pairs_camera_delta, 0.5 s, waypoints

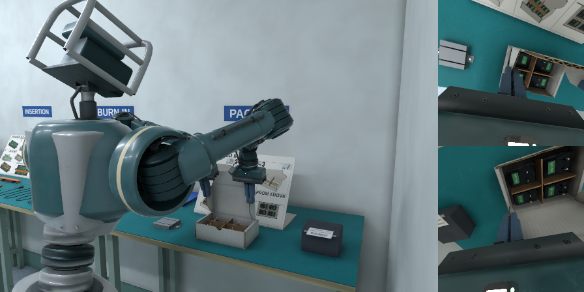R 113 192 1117, 8 96 25, -88 -6 48, 2. L -47 179 1186, 16 91 39, 90 3 -43, 3. Base. Camera 493, -1 -99 -14

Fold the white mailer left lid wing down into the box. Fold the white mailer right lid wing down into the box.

R: position x=-10 y=+24 z=-20 rotation rx=+15.8 ry=+1.4 rz=-8.1 grip=+1 | L: position x=-13 y=+28 z=-21 rotation rx=+15.3 ry=+0.3 rz=-7.9 grip=+1 | base forward=+0 left=+0 turn_left=+0.0
